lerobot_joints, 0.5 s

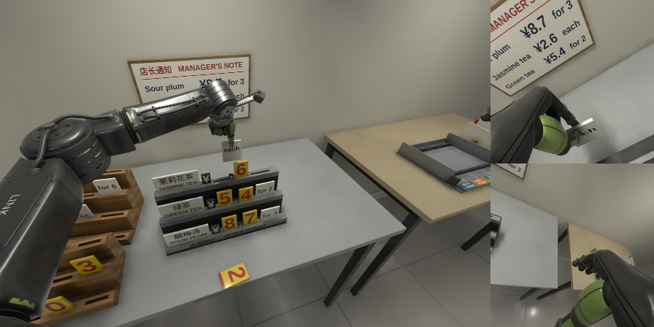R joints 138 68 -91 103 -84 98 -144, 412 -338 476, 0 0 -100, 100 0 0, 96, tips 15 -12 123, 21 106 124, 4 106 125, -13 107 122, -28 104 102. L joints 98 25 -91 71 60 -75 78, 674 147 260, 10 -12 -99, -90 -44 -4, 0, tips 15 -36 124, 17 -52 126, 6 -45 64, -10 -42 58, -22 -41 52. Torso joints 479. Base. Head 9 37. Camera 110 12 611, 78 12 -61, 15 -99 0
{"right_j1.pos": 138.3, "right_j2.pos": 67.6, "right_j3.pos": -91.2, "right_j4.pos": 103.1, "right_j5.pos": -83.7, "right_j6.pos": 98.0, "right_j7.pos": -144.1, "right_grip.pos": 100, "right_thumb_x.pos": 14.9, "right_thumb_y.pos": -12.1, "right_thumb_z.pos": 123.1, "right_index_x.pos": 21.1, "right_index_y.pos": 105.7, "right_index_z.pos": 124.2, "right_middle_x.pos": 3.9, "right_middle_y.pos": 106.3, "right_middle_z.pos": 125.3, "right_ring_x.pos": -12.5, "right_ring_y.pos": 106.7, "right_ring_z.pos": 121.6, "right_little_x.pos": -28.2, "right_little_y.pos": 104.4, "right_little_z.pos": 102.2, "left_j1.pos": 97.8, "left_j2.pos": 25.0, "left_j3.pos": -91.5, "left_j4.pos": 71.0, "left_j5.pos": 60.1, "left_j6.pos": -75.0, "left_j7.pos": 78.5, "left_grip.pos": 0, "left_thumb_x.pos": 14.9, "left_thumb_y.pos": -35.6, "left_thumb_z.pos": 124.2, "left_index_x.pos": 16.6, "left_index_y.pos": -52.1, "left_index_z.pos": 125.5, "left_middle_x.pos": 6.3, "left_middle_y.pos": -44.9, "left_middle_z.pos": 64.0, "left_ring_x.pos": -10.1, "left_ring_y.pos": -41.9, "left_ring_z.pos": 57.7, "left_little_x.pos": -21.6, "left_little_y.pos": -41.0, "left_little_z.pos": 52.1, "t1.pos": 478.5, "forward.pos": 0.0, "left.pos": 0.0, "turn_left.pos": 0.0, "pan.pos": 8.6, "tilt.pos": 37.3}

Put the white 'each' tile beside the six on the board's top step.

{"right_j1.pos": 138.3, "right_j2.pos": 67.6, "right_j3.pos": -91.2, "right_j4.pos": 103.3, "right_j5.pos": -83.7, "right_j6.pos": 98.0, "right_j7.pos": -143.8, "right_grip.pos": 100, "right_thumb_x.pos": 14.9, "right_thumb_y.pos": -12.0, "right_thumb_z.pos": 123.1, "right_index_x.pos": 21.1, "right_index_y.pos": 105.6, "right_index_z.pos": 124.3, "right_middle_x.pos": 3.9, "right_middle_y.pos": 106.3, "right_middle_z.pos": 125.3, "right_ring_x.pos": -12.6, "right_ring_y.pos": 106.7, "right_ring_z.pos": 121.6, "right_little_x.pos": -28.2, "right_little_y.pos": 104.3, "right_little_z.pos": 102.2, "left_j1.pos": 97.3, "left_j2.pos": 12.7, "left_j3.pos": -91.4, "left_j4.pos": 68.2, "left_j5.pos": 57.5, "left_j6.pos": -81.2, "left_j7.pos": 88.5, "left_grip.pos": 0, "left_thumb_x.pos": 16.0, "left_thumb_y.pos": -43.4, "left_thumb_z.pos": 122.1, "left_index_x.pos": 17.8, "left_index_y.pos": -45.0, "left_index_z.pos": 122.9, "left_middle_x.pos": 6.3, "left_middle_y.pos": -44.9, "left_middle_z.pos": 64.0, "left_ring_x.pos": -10.5, "left_ring_y.pos": -41.3, "left_ring_z.pos": 58.3, "left_little_x.pos": -21.3, "left_little_y.pos": -41.0, "left_little_z.pos": 52.0, "t1.pos": 478.9, "forward.pos": -0.1, "left.pos": 0.0, "turn_left.pos": 0.0, "pan.pos": 8.6, "tilt.pos": 37.3}
